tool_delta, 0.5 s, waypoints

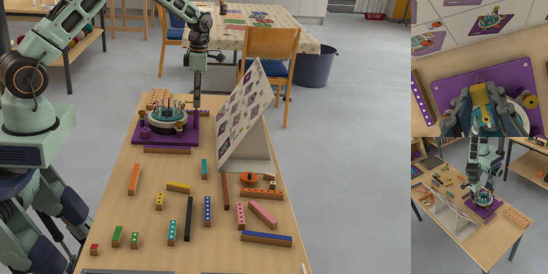R -7 553 1365, 0 100 0, 0 0 -100, 23. Base. Camera 686, 2 46 89, 100 -4 0

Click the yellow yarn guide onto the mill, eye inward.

R500500503500500500477 B500500500
